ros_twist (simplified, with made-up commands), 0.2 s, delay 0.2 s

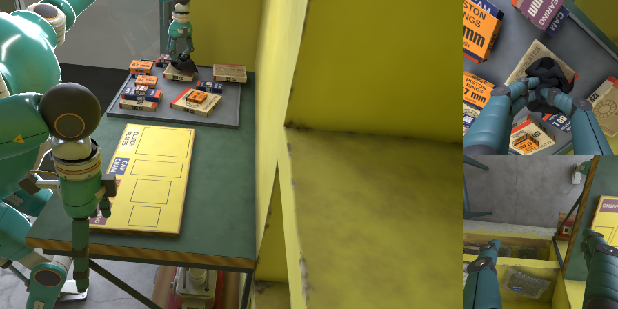R 340 -523 164, 0 -1 -100, 0 100 -1, 126, tips 0 -75 146, 12 74 147, -12 74 147. L 481 457 81, 0 0 -100, 92 39 -1, 0, tips 0 5 141, 12 -8 145, -12 -7 145. Base. Camera 472 -971 654, 14 81 -57, 99 -11 9

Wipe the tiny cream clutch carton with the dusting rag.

right_twist: {linear: {x: 0.000, y: 0.000, z: 0.000}, angular: {x: 0.00, y: 0.00, z: 0.00}}
right_gripper: {position: 0.126}
right_thumb: {thumb_x: 0.000, thumb_y: 0.000, thumb_z: 0.000}
right_index: {index_x: 0.000, index_y: 0.000, index_z: 0.000}
right_middle: {middle_x: 0.000, middle_y: 0.000, middle_z: 0.000}
left_twist: {linear: {x: 0.001, y: 0.001, z: -0.019}, angular: {x: 0.00, y: 0.00, z: 0.00}}
left_gripper: {position: 0.000}
left_thumb: {thumb_x: 0.000, thumb_y: 0.000, thumb_z: 0.000}
left_index: {index_x: 0.000, index_y: 0.000, index_z: 0.000}
left_middle: {middle_x: 0.000, middle_y: 0.000, middle_z: 0.000}
cmd_vel: {linear: {x: 0.000, y: 0.000}, angular: {z: 0.00}}
